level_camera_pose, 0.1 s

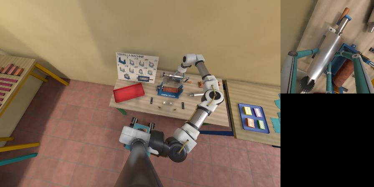R 388 899 531, 0 100 0, -17 0 -99, 47, tips 0 -39 199, 17 19 197, -17 18 197. Base. Camera 1018, -1 93 36, 100 1 0
R597725383500600500483500401047t500500500i500500500m500500500 B500500500

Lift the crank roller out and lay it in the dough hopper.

R597726382500600500483500401032t500525495i488484494m511485495
